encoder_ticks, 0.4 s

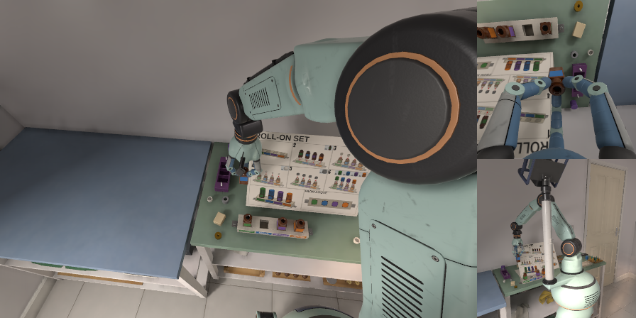R joints -29 25 103 -3 48 -25, 426 241 1022, 0 1 -100, 55 83 1, 23, tips 0 -18 146, 17 10 147, -17 10 146. Torso joints 316. Base. Camera 44 218 1562, 62 7 -78, 11 -99 0
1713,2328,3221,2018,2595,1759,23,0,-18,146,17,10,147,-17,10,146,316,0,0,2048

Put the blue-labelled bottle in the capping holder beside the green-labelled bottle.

1738,2294,3419,2009,2434,1761,8,0,-12,144,9,5,143,-11,5,143,316,0,0,2048
